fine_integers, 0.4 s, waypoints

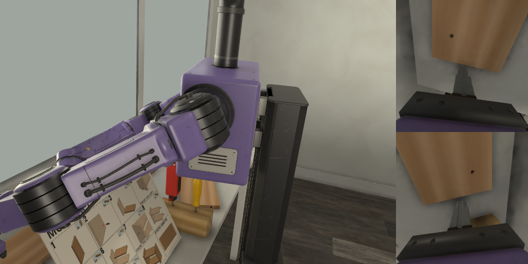R 537 -22 789, 17 -3 -99, 97 -17 17, 0. L 590 271 789, 17 -3 -99, -97 18 -17, 0. Base. Camera -11 837 1458, 13 -93 -34, -98 -17 7
53727,-2184,78895,23034,19263,1608,0,59008,27083,78865,-19361,23258,-2004,0,0,0,0

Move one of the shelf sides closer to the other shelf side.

53935,-678,77626,23014,19264,1668,0,58662,25544,77598,-19319,23251,-2043,0,10,0,-2
